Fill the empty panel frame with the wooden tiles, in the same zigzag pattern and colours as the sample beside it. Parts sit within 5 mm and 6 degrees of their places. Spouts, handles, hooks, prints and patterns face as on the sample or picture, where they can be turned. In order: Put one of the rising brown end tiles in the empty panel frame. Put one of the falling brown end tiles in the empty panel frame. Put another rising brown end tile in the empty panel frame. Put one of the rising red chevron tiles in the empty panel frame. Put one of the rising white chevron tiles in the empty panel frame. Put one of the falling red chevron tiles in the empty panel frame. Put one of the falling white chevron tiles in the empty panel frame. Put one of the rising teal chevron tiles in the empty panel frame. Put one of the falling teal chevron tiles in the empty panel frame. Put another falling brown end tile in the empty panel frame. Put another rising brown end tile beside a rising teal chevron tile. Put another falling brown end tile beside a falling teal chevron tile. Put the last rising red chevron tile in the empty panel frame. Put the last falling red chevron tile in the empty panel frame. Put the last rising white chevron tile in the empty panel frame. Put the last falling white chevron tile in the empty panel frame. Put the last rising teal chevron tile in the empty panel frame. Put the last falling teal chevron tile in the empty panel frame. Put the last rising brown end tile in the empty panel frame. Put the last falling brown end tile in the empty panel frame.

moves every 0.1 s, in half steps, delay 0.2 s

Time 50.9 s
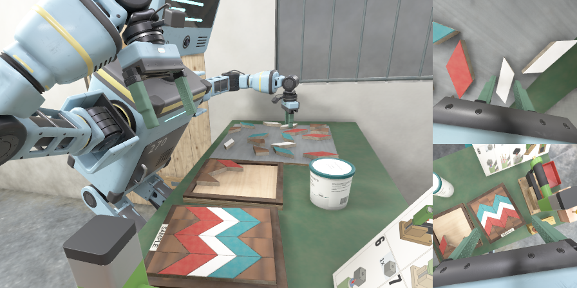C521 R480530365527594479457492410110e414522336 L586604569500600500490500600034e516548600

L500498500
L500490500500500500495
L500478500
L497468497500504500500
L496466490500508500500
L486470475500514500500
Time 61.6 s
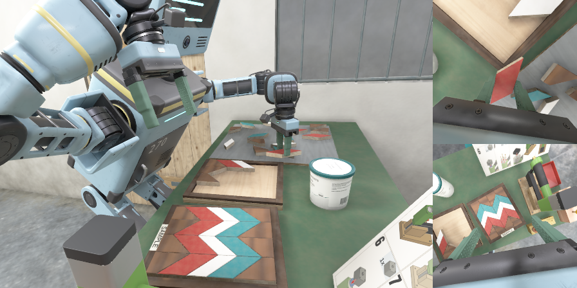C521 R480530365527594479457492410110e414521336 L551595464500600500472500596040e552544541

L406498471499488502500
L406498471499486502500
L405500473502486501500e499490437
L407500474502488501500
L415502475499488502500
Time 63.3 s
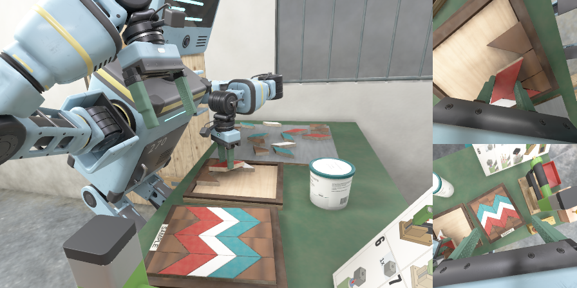C521 R480530365527594479457492410110e414521336 L502597450500600500449500586040e551544510

L501510498
L500512500
L499510502
L497508503
L494506504
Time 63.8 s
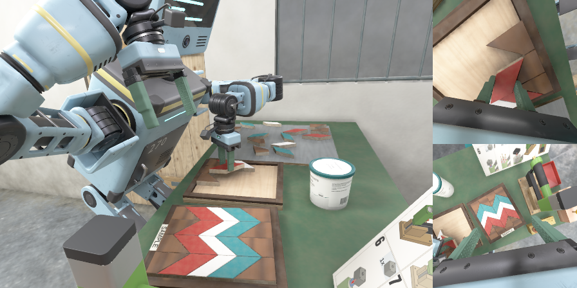C521 R480530365527594479457492410110e414521336 L502599450500600500448500585040e551545510

L494508504
L499508504
L499506502
L500504500
hold
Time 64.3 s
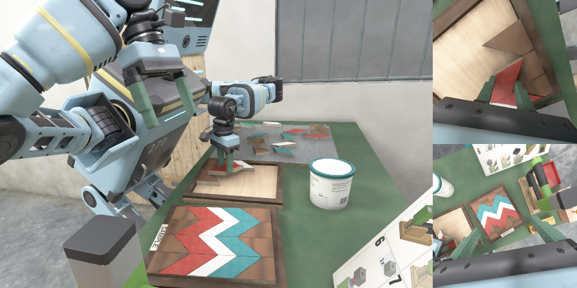C521 R480530365527594479457492410110e414521336 L502601451500600500448500585040e551546510

hold
L500500500500500500507
hold
hold
hold
L500498500
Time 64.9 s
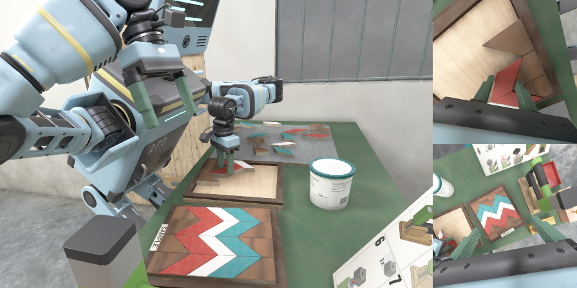C521 R480530365527594479457492410110e414521336 L502602451500600500448500585047e551546510

L502490501
L507482505500502500491
L517478516500506500500
L530478527500508500500e507482542
L549484544500510500500e509486568
L563490558500512500500e510496594
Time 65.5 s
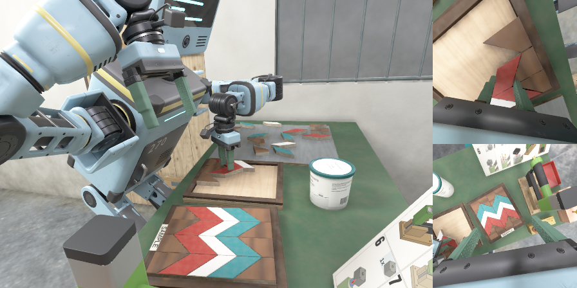C521 R480530365527594479457492410110e414521336 L503598452500600500450500586038e551545513

L572496568500512500500e504502607
L576500569500512500500
L579500571500512500500
L578500570500512500500
L578500570501512498500
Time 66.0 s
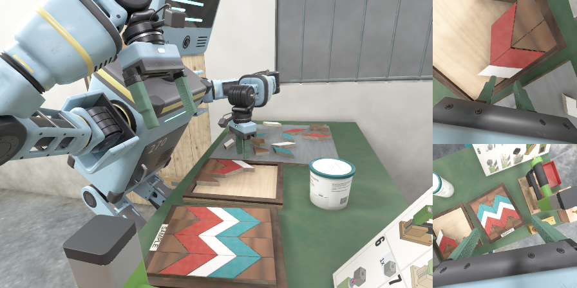C521 R480530365527594479457492410110e414522336 L520596467500600500459500591038e553544538

L578500570501512498500e471500588
L578500570500512500500e468498580
L578500570500510500500e467502573
L577502572501512498500e466504564
L576502569501512498500
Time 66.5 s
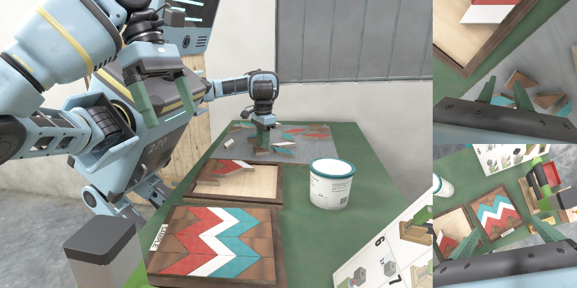C521 R480530365527594479457492410110e414522336 L541596486500600499469500595038e546545564

L571508565500512500500
L562516555502512501500
L545520539501510498500
L527520524501508498500
L513514512
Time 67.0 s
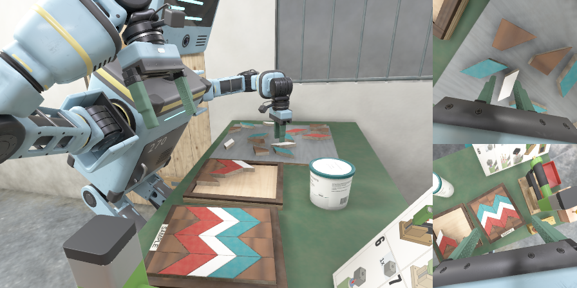C521 R480530365527594479457492410110e414521336 L561597504499600500480500598038e538547578

L505508504
hold
L500502500
hold
hold
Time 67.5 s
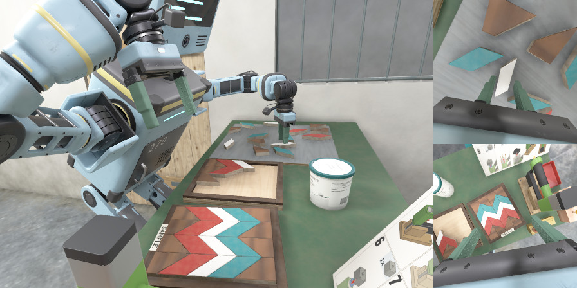C521 R480530365527594479457492410110e414521336 L564601507500600500483500599038e537548580

hold
L501508498
L501514498
L500516500
L500512500
L500508500
hold
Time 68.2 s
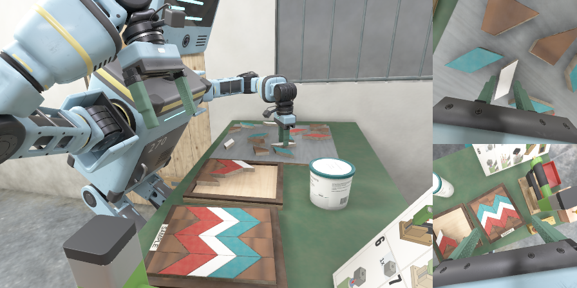C521 R480530365527594479457492410110e414521336 L565604507500600500483500599038e537549579

hold
L500500500500502500485
hold
L500500500500500500500
hold
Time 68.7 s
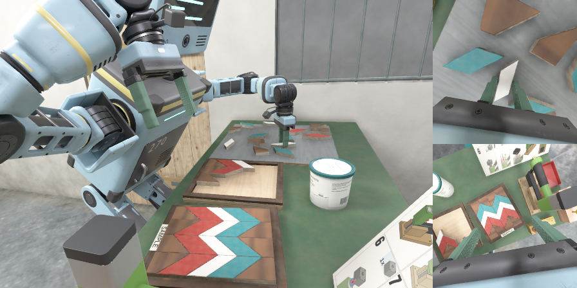C521 R480530365527594479457492410110e414521336 L565604507500600500484500599027e537549579

L500498500
L500490500500500500496
L500480500
L497470497500498500500
L493466491500496500500
L480470475500492500500e512486486
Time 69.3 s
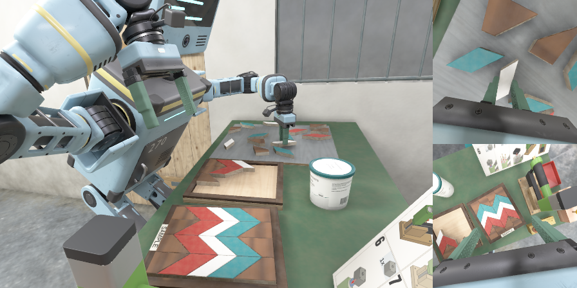C521 R480530365527594479457492410110e414521336 L564601507500600500484500599026e537549579

L466476461500490500500e517484473
L448486441502488501500e526490463
L438492423500486500500e534490442
L430500418499488502500
L430496416499488502500
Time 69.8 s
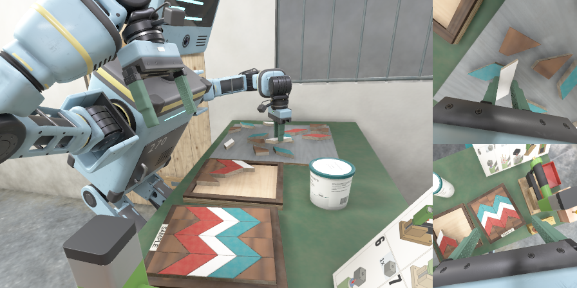C521 R480530365527594479457492410110e414521336 L555595497500600500475500597026e541545574

L430502418499486502500
L430500416500486500500e532496409
L430500418500488500500e526490403
L430500418500488500500e521490400
L431498419497488501500e512492399
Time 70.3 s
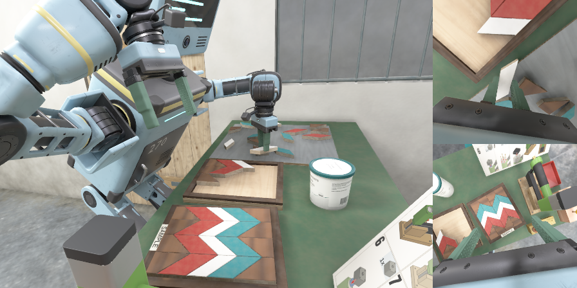C521 R480530365527594479457492410110e414522336 L536595474500600501463500593026e550545553

L431500419499486502500
L437504425500486500500
L445506433500488500500
L459508451497490501500
L471508469497492501500
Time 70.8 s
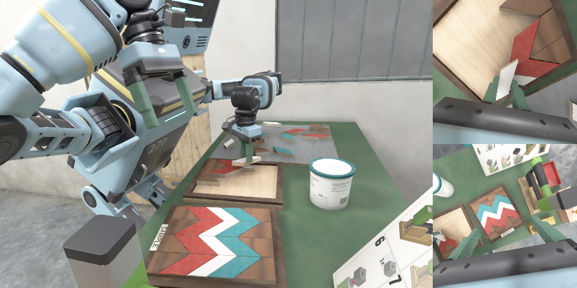C521 R480530364527594479457492410110e414522336 L518595453500600501453499588026e553543524

L486506486500496500500
L496504494500498500500
hold
hold
hold
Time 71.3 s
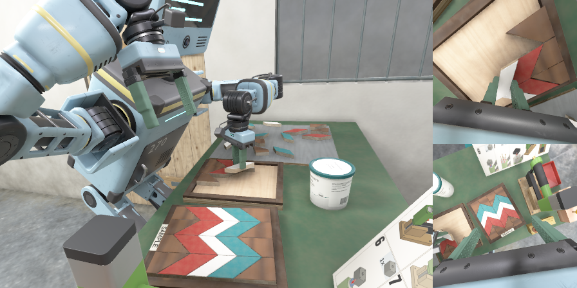C521 R480530365527594479457492410110e414522336 L513597447500600500448500585026e552544514

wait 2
L502502501
L501506503500502500500
L501510503
L501510503
L500510500
L499510502
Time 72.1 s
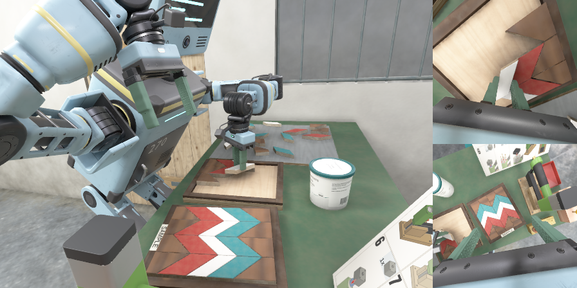C521 R480530365527594479457492410110e414522336 L514599447500600500449500586026e552545515

L499510502
L499510502
L500508500
L500504500
hold
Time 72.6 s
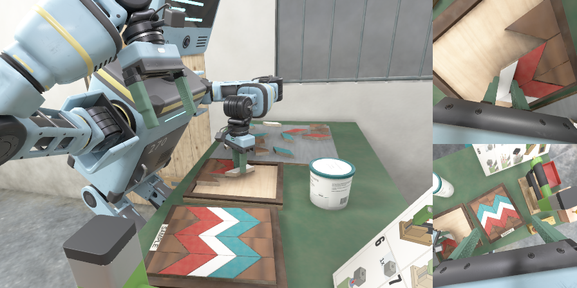C521 R480530365527594479457492410110e414522336 L513601448500600500449500586026e552547515

hold
L500502500500500500510
L500502500500500500506
hold
hold
L502498501
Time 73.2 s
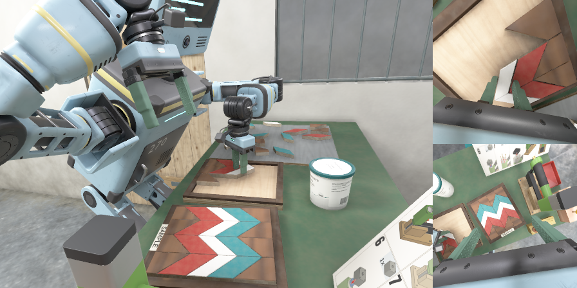C521 R480530365527594479457492410110e414522336 L514601448500600500449500586032e552547515

L501490503500498500500
L506482507500494500515e500480506
L512478518500488500500e504482523
L523478533500482500500e505488541
L539484552500478500500e506492567
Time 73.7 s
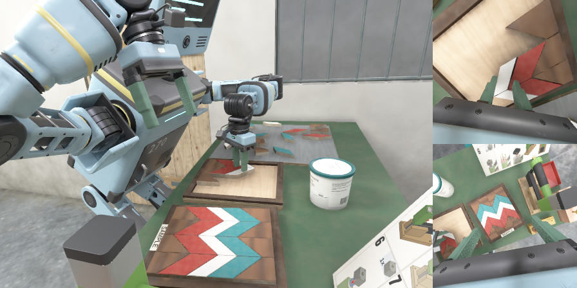C521 R480530365527594479457492410110e414522336 L514599449500600500446500584041e552545516

L551490566500476500500e504494588
L556496576500474500500e498500601
L557500579500474500500e491500602
L559500580503474499500
L559500580503476499500
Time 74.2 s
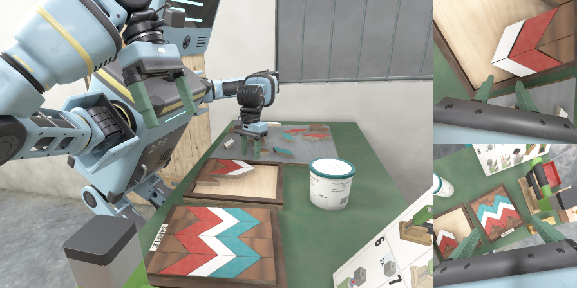C521 R480530365527594479457492410110e414522336 L526596465500600499429500571047e553543535

L559500580500476500500
L560500580500474500500
L557500579502474501500
L559500580502474501500
L559500580501476498500e459500574
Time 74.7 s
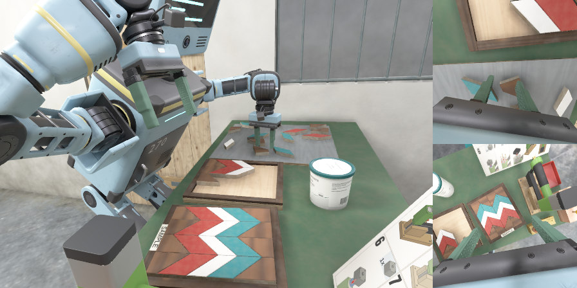C521 R480530365527594479457492410110e414522336 L542596487500600500414500552047e547545562

L559500580501476498500e459496565
L557500579500474500500
L559500580500474500500
L559502580503474499500
L557502577503476499500
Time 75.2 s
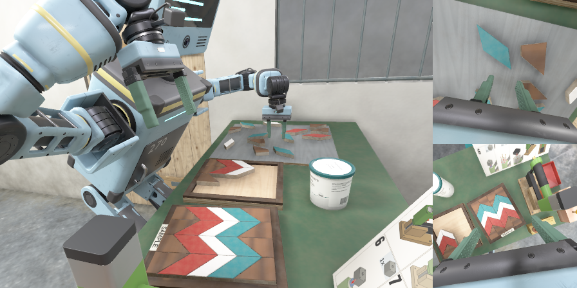C521 R480530365527594479457492410110e414521336 L558596508500600499405500530047e536545581

L553508573500476500500
L545516561500476500500
L532520543501480498500
L520518525501484498500
L510514513
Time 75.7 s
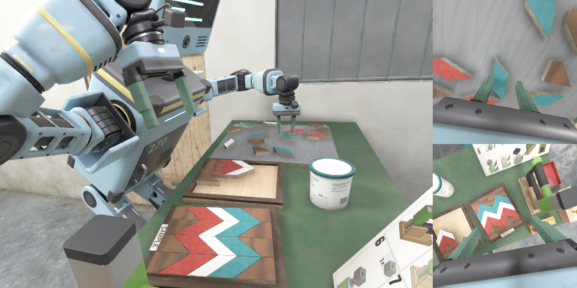C521 R480530365527594479457492410110e414522336 L572598527499600500400500508047e528547590

L503508503
L500504500
hold
hold
hold
hold
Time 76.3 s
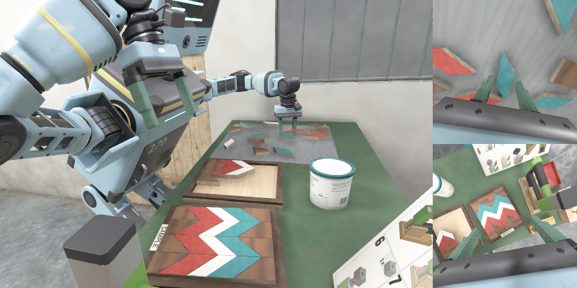C521 R480530365527594479457492410110e414522336 L574601529500600500400500503047e527548591

L501508498
L501514498
L501516498
L501512498
L500508500
hold
L499502502
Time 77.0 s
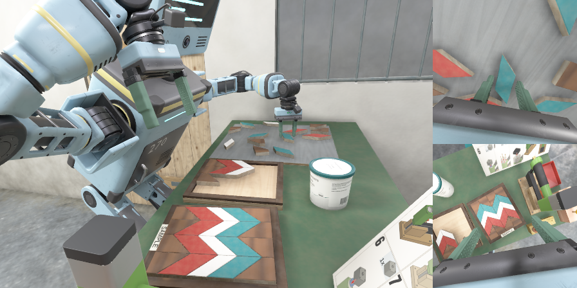C521 R480530365527594479457492410110e414522336 L574604529500600500400500503047e527549590

L500502500500502500484
hold
hold
hold
hold
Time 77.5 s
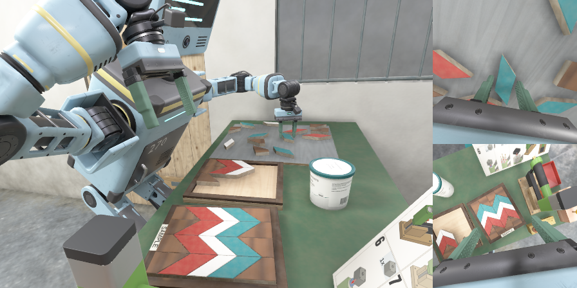C521 R480530365527594479457492410110e414522336 L574604529500600500400500504047e527549591

hold
L500498500
L500488500500500500495
L500478500
L497470497500498500500
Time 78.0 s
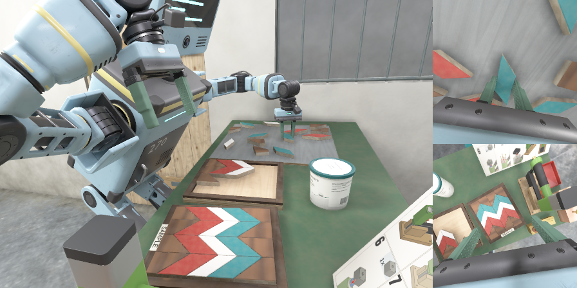C521 R480530365527594479457492410110e414522336 L574604529500600500400500504034e527549591

L493466491500494500500e503488497
L484470474502490501500e510486491
L474478457502486501500e517490483
L462486439500482500500e522494477
L451492424499482502500e530494469
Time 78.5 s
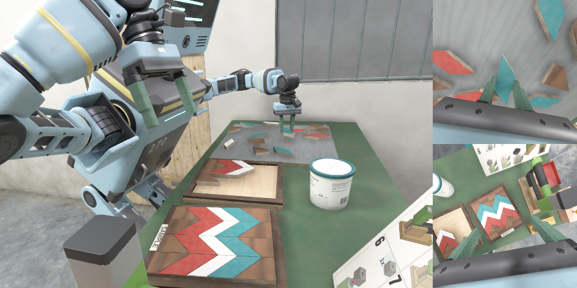C521 R480530365527594479457492410110e414521336 L572596525500600500400500498034e528546590

L445498416499484502500
L445500416500484500500
L446498414498482499500
L447500416497482501500
L445500416499482502500e541494430
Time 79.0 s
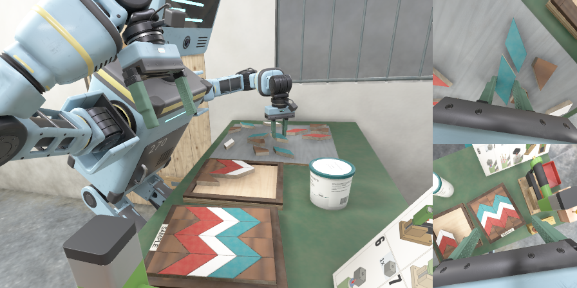C521 R480530365527594479457492410110e414522336 L558595504500600501402500482034e537545580

L445500416500482500500e539488423
L445500416500482500500
L447500418499484502500
L447500418499484502500
L447500416500482500500e524490408
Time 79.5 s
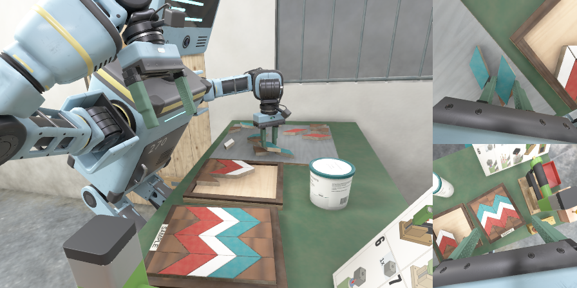C521 R480530365527594479457492410110e414521336 L543595482500600501406500466034e547543561

L450504422500482500500
L456506433498484499500
L468508451498486499500
L482508469500488500500
L491506486
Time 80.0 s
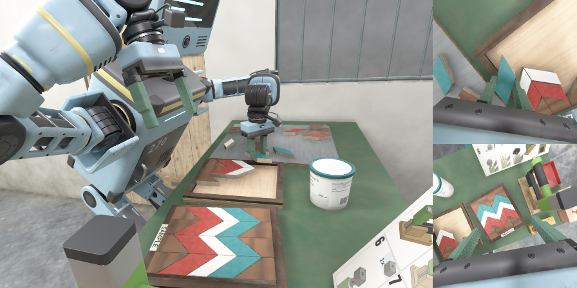C521 R480530364527594479457492410110e414521336 L530596462500600500412500452034e553543537

L496504494
hold
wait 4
L500502500
L501506498
L501510498
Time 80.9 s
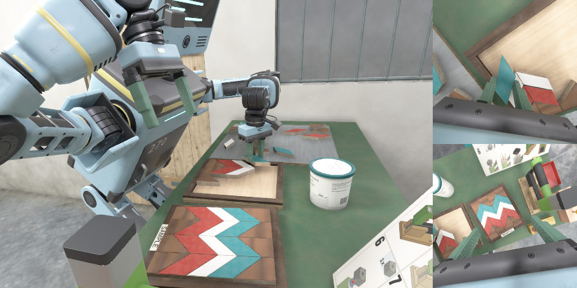C521 R480530365527594479457492410110e414521336 L528597459500600500414500449034e553543532

L500512500
L498512499
L496510499
L496508499
L498508499
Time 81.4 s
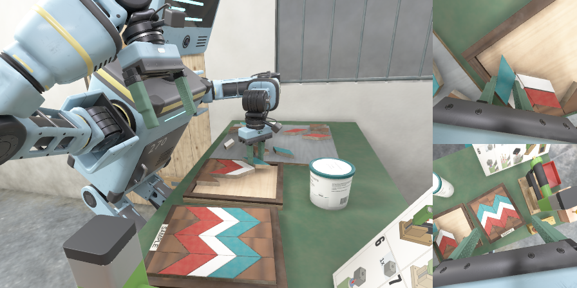C521 R480530365527594479457492410110e414521336 L528600458500600500414500449034e553545531

L500508500
hold
hold
hold
L500500500500500500510
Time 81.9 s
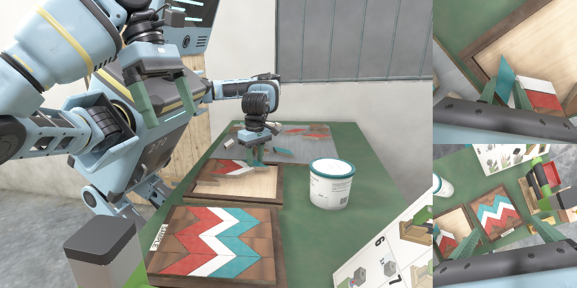C521 R480530365527594479457492410110e414521336 L528601458500600500414500449034e553546531

L500500500500500500506
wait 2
L500498500
L501492503
L501484507500498500506
L507478520500496500500
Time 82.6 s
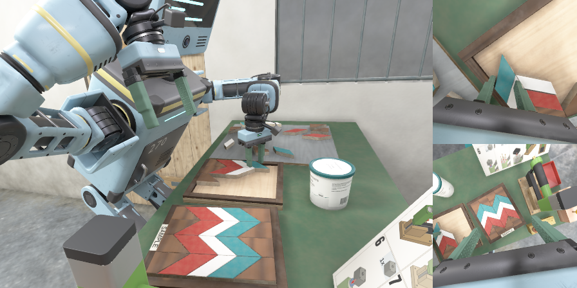C521 R480530365527594479457492410110e414521336 L528601458500600500414500449040e553546531

L511478537500494500500
L519482561500492500500e493486571
L525490583500492500500e486492594
L526496597500492500500e476498607
L524498600500492500500e467500614
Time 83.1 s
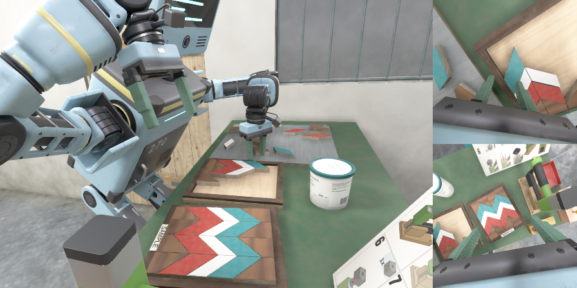C521 R480530365527594479457492410110e414522336 L530597464500600500416500446046e552543540

L522500601500492500500
L519500603502492501500
L517500602502492501500
L515500603500492500500
L513500602501492498500
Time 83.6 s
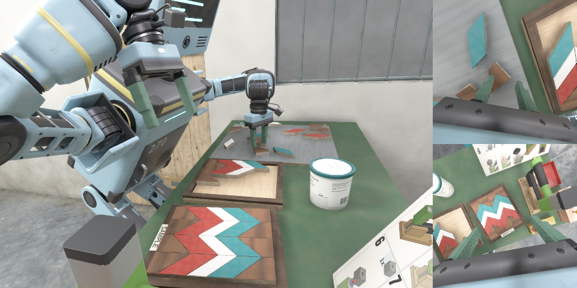C521 R480530365527594479457492410110e414522336 L537596493500600500421500439046e543544570

L510500603503492499500
L508500603502492501500
L507500602502492501500
L503500605500492500500
L500500603500492500500
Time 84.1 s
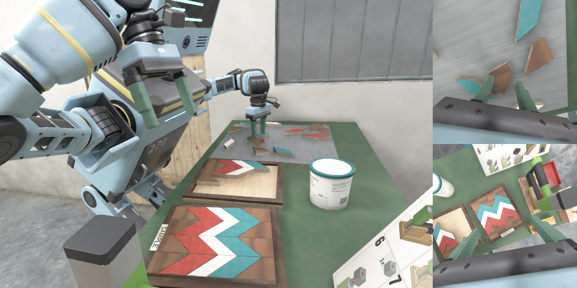C521 R480530365527594479457492410110e414522336 L540596521500600500426500433046e521546596

L498498603503492499500e400510546
L497498604503492499500e402514536
L493500603500492500500e403514526
L491500604500492500500e406508518
L488500605502492501500e410508514
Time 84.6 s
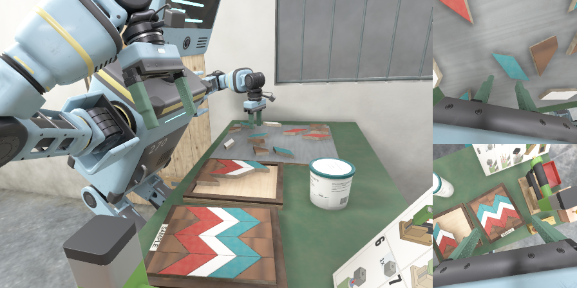C521 R480530365527594479457492410110e414522336 L540596549500600500431500428046e494549610

L487500602502490501500e417506508
L485506595502492501500e425506504
L485512585501492498500e435506500
L488518562501492498500e453502498
L491520538e477502497
